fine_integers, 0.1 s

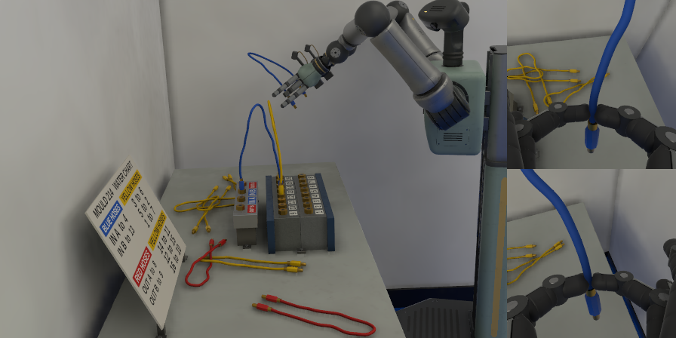R 604 -157 338, 80 0 -61, 1 -100 0, 1, tips 0 -12 128, 23 78 145, 0 7 131, -23 77 146. L 604 51 340, 79 0 -61, 0 -100 0, 2, tips 0 12 129, 23 -88 141, 0 -8 131, -23 -81 144. Base. Camera 126 2086 726, 27 -92 -30, -96 -27 -5
60438,-15730,33827,28143,115,13959,98,0,-1159,12846,2303,7803,14525,0,709,13069,-2303,7745,14563,60413,5062,34000,28206,29,13807,203,0,1175,12860,2303,-8826,14053,0,-798,13053,-2303,-8062,14368,0,0,0

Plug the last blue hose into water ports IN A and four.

62678,-16065,38121,26840,139,16256,0,0,-158,12291,2303,7749,14529,0,-939,11971,-2303,7674,14578,62659,5318,38360,26877,32,16220,0,0,-25,12109,2303,-8851,14067,0,1103,11752,-2303,-7813,14551,-8,-2,-2
